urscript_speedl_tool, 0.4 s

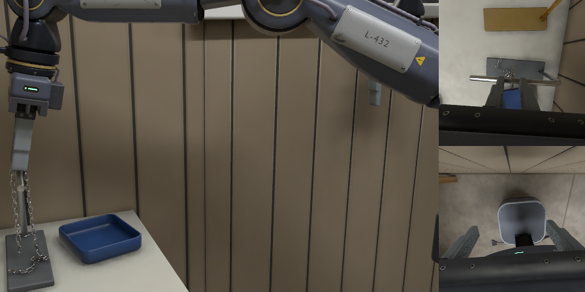R 351 167 991, 0 100 0, 88 0 47, 110. L -279 203 681, -19 98 -8, -38 0 92, 24. Camera 368, 0 26 97, 100 0 0

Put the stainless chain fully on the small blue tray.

speedl(in_tool([0.000, 0.000, 0.000, 0.00, 0.00, 0.00]), a=5) # right
rq_move(0) # right
speedl(in_tool([-0.002, 0.000, 0.015, 0.00, 0.00, 0.00]), a=5) # left
rq_move(199) # left
